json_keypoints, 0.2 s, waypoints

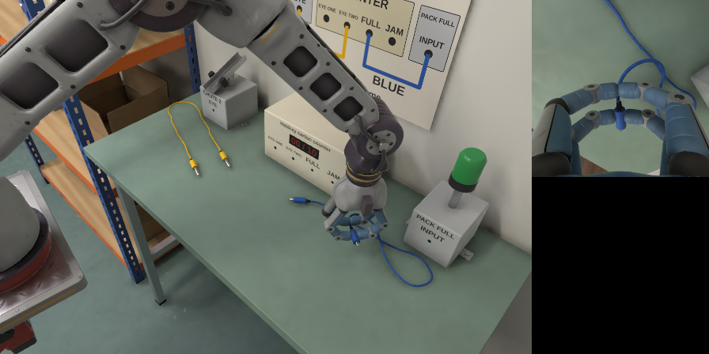R 828 -303 55, 0 0 -100, 84 -54 0, 0, tips 18 -8 130, 18 5 130, -18 11 129, -18 -12 129. Camera 376 -626 693, 44 59 -68, 79 -61 -1
{"arm": {"points": [828.9, -302.9, 174.6, 820.0, -297.9, 54.6, 836.9, -308.7, 54.6], "thumb": [18.3, -7.7, 129.8], "index": [18.4, 4.7, 130.0], "middle": [-18.4, 11.0, 129.2], "ring": [-18.4, -12.3, 129.5]}}

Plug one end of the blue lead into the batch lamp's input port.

{"arm": {"points": [833.9, -320.2, 174.6, 824.0, -318.1, 54.6, 843.3, -323.2, 54.6], "thumb": [18.4, 5.6, 120.2], "index": [18.4, -16.2, 113.4], "middle": [-18.4, -8.8, 116.4], "ring": [-18.4, 8.4, 116.3]}}
